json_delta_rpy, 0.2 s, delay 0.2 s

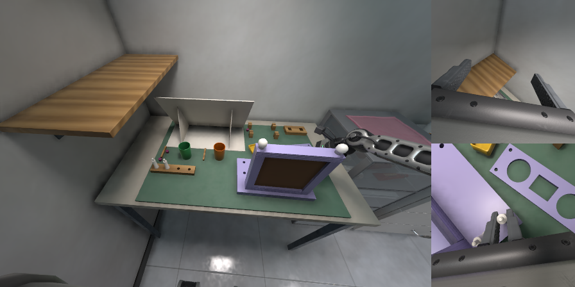R 525 -329 81, 26 44 -86, 86 -52 0, 14. L 530 210 807, 74 50 -45, 57 -82 0, 110. Base. Head 5 46. Camera 118 7 575, 69 6 -72, 8 -100 0

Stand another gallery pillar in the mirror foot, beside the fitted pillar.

{"right": {"position": {"x": 0.0, "y": 0.0, "z": -0.5}, "grip": 0.00}}
